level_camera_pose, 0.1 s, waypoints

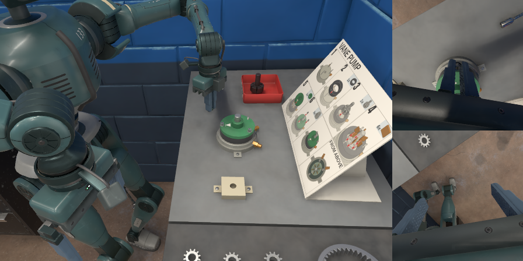R -180 391 235, 0 100 0, -37 0 -93, 110. L 18 524 719, 0 100 -1, 65 1 76, 9. Base. Camera 636, -4 66 75, 100 6 0
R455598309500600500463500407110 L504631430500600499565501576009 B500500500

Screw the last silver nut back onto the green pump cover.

L510628429500600499523501597000 B500501500
